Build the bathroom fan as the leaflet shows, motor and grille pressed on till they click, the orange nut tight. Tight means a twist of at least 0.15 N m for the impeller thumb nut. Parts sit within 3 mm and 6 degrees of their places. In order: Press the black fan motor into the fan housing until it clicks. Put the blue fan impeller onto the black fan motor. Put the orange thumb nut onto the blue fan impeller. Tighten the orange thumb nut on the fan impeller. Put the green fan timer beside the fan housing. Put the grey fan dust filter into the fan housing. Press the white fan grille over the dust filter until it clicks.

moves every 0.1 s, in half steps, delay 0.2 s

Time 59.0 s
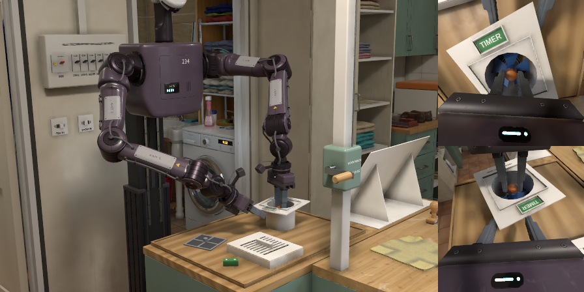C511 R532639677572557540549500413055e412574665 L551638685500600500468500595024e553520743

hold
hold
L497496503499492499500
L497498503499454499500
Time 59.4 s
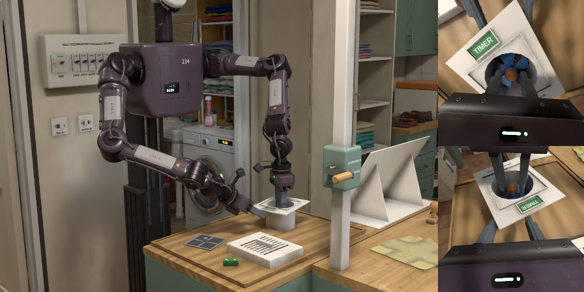C511 R532640676572557540549500413055e412574665 L551639685499600500477500597036e553520742

L498498504500414500500
L500498503500396500500
L500500503500392500500
L498500504500392500500
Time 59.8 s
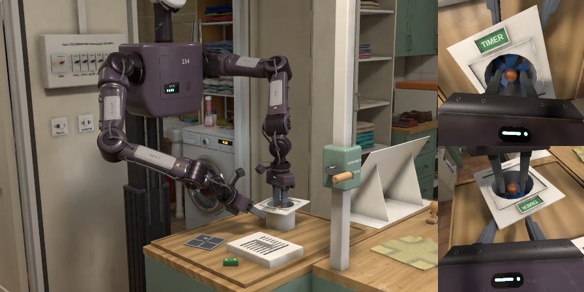C511 R532639676572557540549500413055e412574665 L551638685500600500446500584036e554523744

L497498503500394500500
L499498501500394500500
L499498501500392500500
L497498503500392500500
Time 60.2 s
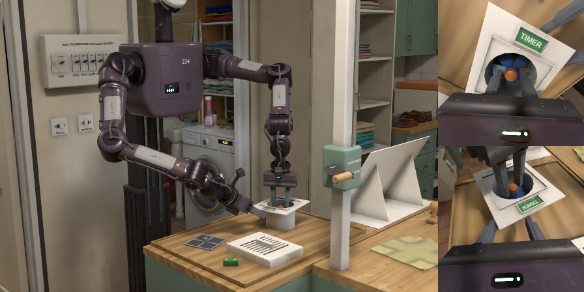C511 R532640676572557540549500413055e412574665 L551638685500600500402500518036e556529748

L497500503500394500500
L499500501500392500500
L499498501500392500500
L499498501500394500500
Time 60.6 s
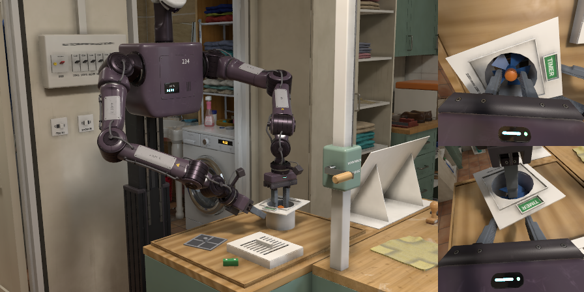C511 R532640676572557540549500413055e412574665 L551638685500600500419500441036e556536751

L499498501500394500500e493518501
L497498503500392500500
L497498503500392500500
L499500501500392500500
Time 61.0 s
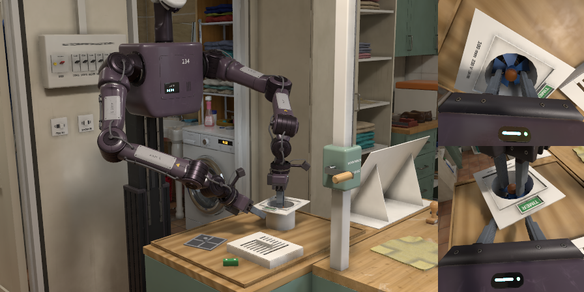C511 R532640676572557540549500413055e412574665 L551638685500600500488500401036e555541753

L499500501500392500500
L499498501500394500500
L499498501500394500500
L499498501500392500500
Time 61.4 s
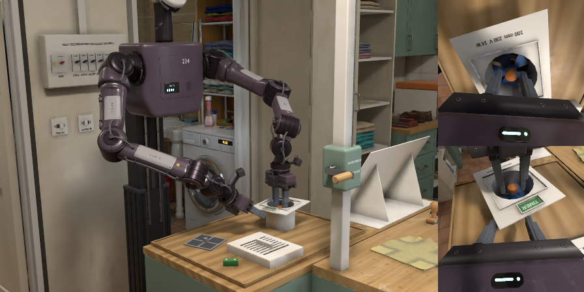C511 R532640676572557540549500413055e413574665 L551639685500600500564500424036e554546755

L499500501501392501500e492510497
L499498501500392500500e498500491
L499498501500394500500
L499498501500394500500e496500496
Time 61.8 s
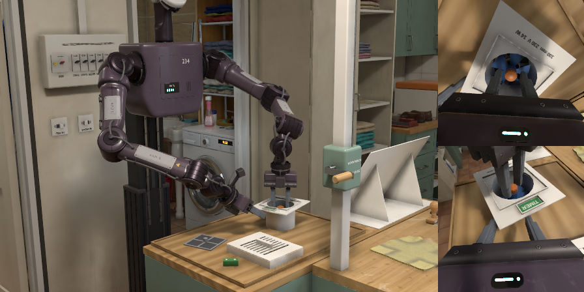C511 R532640677572557540549500413055e412574665 L551639685500600500600500494036e552550756

L498498504500392500500
L499496501500392500500
L498500504500400500500
L499500501500438500500
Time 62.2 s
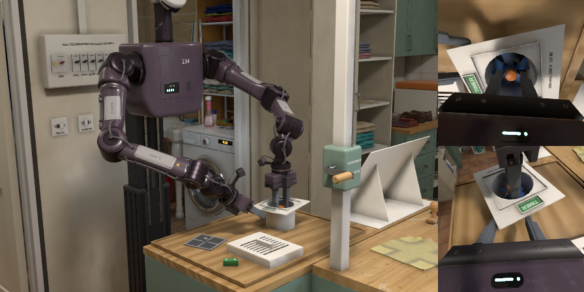C511 R532639676572557540549500413055e412574665 L551638684500600500573500569036e552551756

hold
L497498503
hold
L498498504500500500465
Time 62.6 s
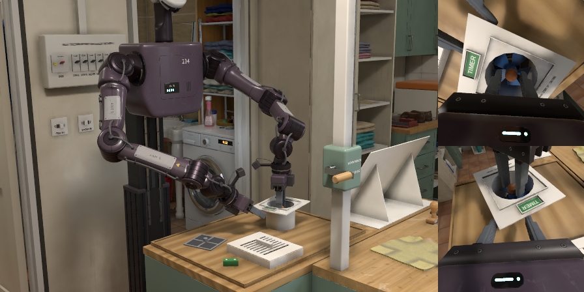C511 R532640676572557540549500413055e412574665 L551639684500600500532500595036e551554756

hold
L499498501
hold
hold
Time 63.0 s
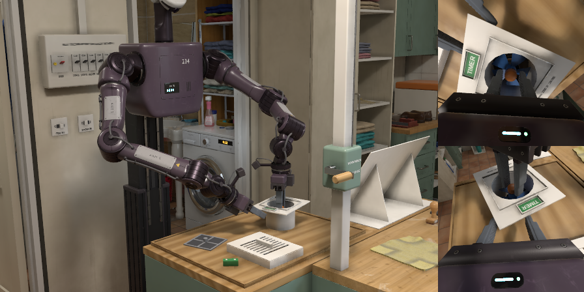C511 R532640676572557540549500413055e412574665 L551638685500600500532500595025e551554757

hold
L499498501500508500500
L499498501500546500500e505486493
L499498501497586500500e513470488
L499498501500604500500
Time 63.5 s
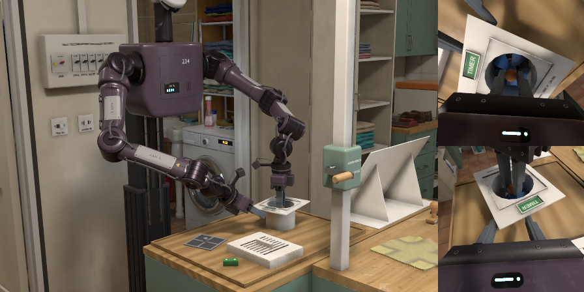C511 R532640677572557540549500413055e412574665 L551638685500600500534500594024e551553756

L499498501500606500500e508470485
L499498501499608499500
L497498500499608499500
L497498500500606500500
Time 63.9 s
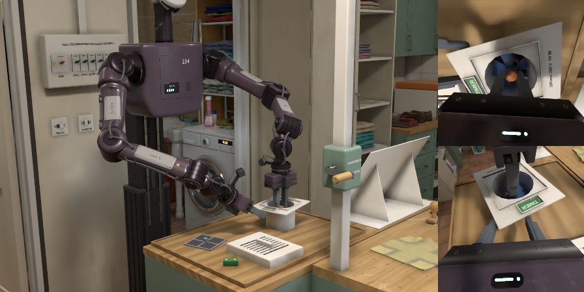C511 R532640677572557540549500413055e412574665 L551639685500600500588500548024e554547755

L497498500500606500500
L499498501500608500500e502472487
L499498501500608500500
L497498503499608499500
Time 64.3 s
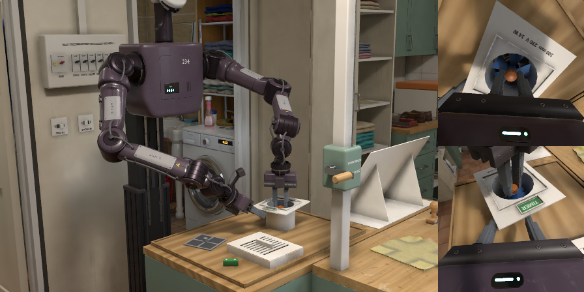C511 R532639677572557540549500413055e412574665 L551639685500600500595500469024e555543753

L497498503499608499500
L497498503500608500500
L497498503500606500500
L498498504499606499500
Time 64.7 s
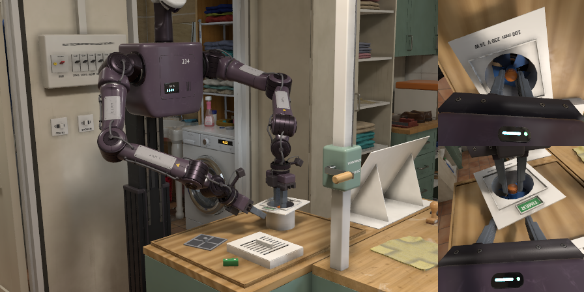C511 R532640676571557540549500413055e412574665 L551639685500600500542500409024e556537752

L498498504500608500500
L498500504500608500500
L498498504500606500500
L498498504500608500500
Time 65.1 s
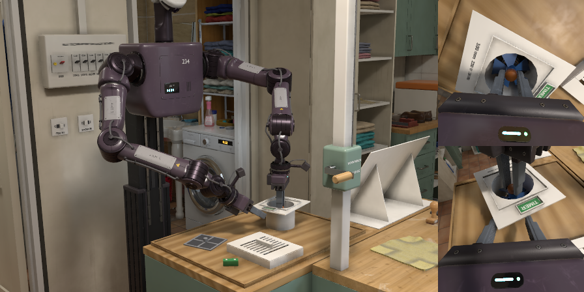C511 R532640676572557540549500413055e412574665 L551639685500600500463500407024e556532749

L500498503500608500500
L500498503500606500500e490472480
L500500503500608500500
L500500503500608500500e491486487
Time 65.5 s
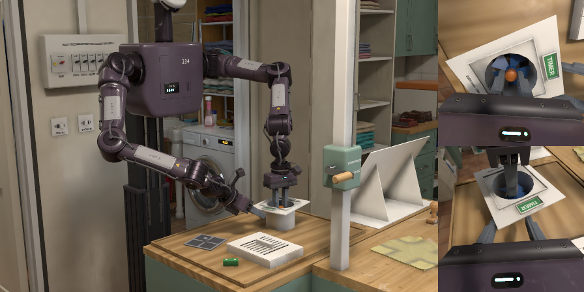C511 R532640676572557540549500413055e412574665 L551639685500600500407500464024e555527746

L500500503500606500500e495498494
L500500503500606500500e496504496
L500500503500608500500e496504498
L500500503500608500500
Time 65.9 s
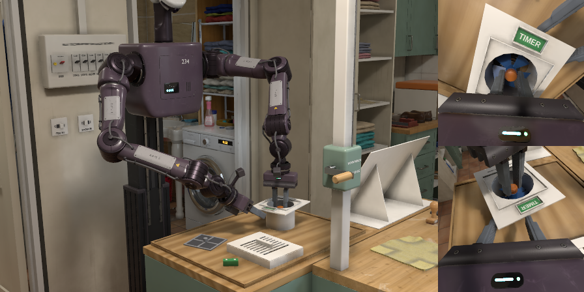C511 R532640676572557540549500413055e412575665 L551639685500600500410500543024e554522744

L500500503500600500511
L500500503500562500500
L500498503500522500500
hold
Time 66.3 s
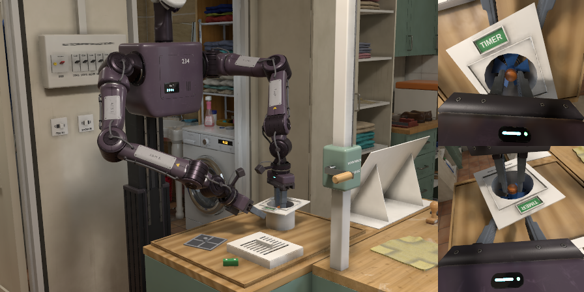C511 R532639676572557540549500413055e413574665 L551639685500600500468500595024e553520742

L500498503500492500500
L499498501500454500500
L499498501500414500500
L498500504500396500500
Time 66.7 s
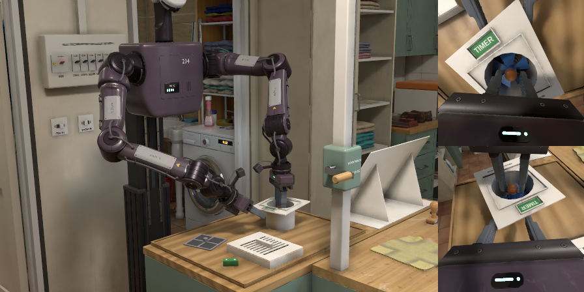C511 R532640676571557540549500413055e412574665 L551639685500600500475500597035e553519742

L498500504500392500500
L499498501500392500500
L499498501500392500500
L497498503500394500500
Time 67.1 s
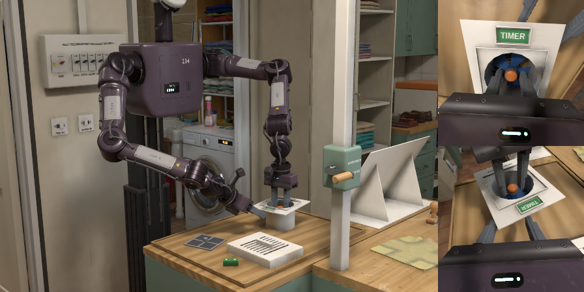C511 R532640676572557540549500413055e412574665 L551639685499600500417500556035e555526746

L498498504500392500500
L499500501500392500500
L499500501501394499500
L497498503501394499500
